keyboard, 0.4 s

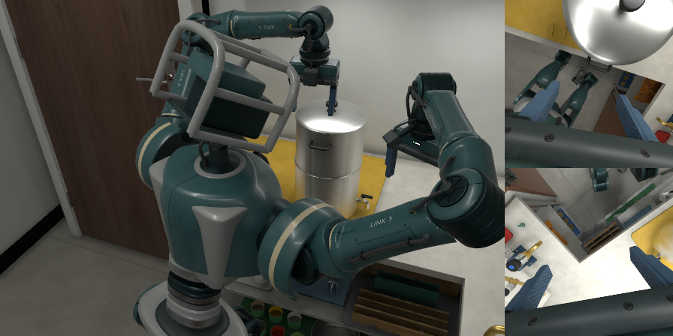R 308 598 784, 0 100 0, -67 0 74, 110. L 123 550 1032, -1 100 0, 95 1 -31, 80. Base. Camera 951, -2 57 82, 100 4 0

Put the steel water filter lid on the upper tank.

esc
